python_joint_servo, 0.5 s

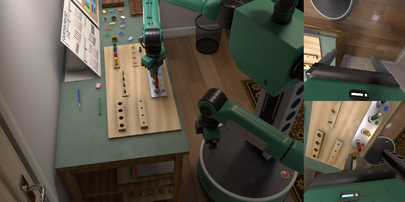R joints 96 67 -97 127 91 -87 -44, 448 -302 162, 0 0 -100, -97 -23 0, 11. L joints 90 43 -78 111 -86 101 -136, 532 179 246, 0 0 -100, 42 91 0, 110. Torso joints 594. Base. Camera 1037 690 1230, -34 -59 -73, -85 53 -4
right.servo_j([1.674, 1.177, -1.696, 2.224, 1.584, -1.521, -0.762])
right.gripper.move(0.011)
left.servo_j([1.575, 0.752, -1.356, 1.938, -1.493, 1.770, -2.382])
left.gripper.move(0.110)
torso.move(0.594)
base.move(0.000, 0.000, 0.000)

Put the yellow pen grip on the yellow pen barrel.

right.servo_j([1.713, 1.348, -1.728, 2.283, 1.586, -1.536, -1.836])
right.gripper.move(0.000)
left.servo_j([1.576, 0.750, -1.348, 1.935, -1.488, 1.779, -2.381])
torso.move(0.589)
